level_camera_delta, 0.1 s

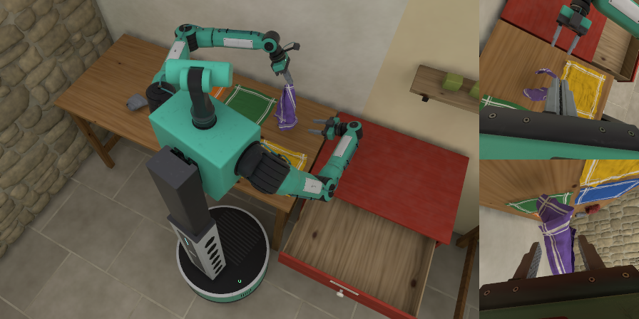R 317 1417 1050, -83 36 43, -46 0 -89, 56. L 188 1187 1138, 44 85 -28, -26 -18 -95, 2. Base. Camera 2385, -3 85 52, 100 4 0

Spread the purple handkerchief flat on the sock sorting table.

R495503500500500501500 L500499500507510500498 B500500500
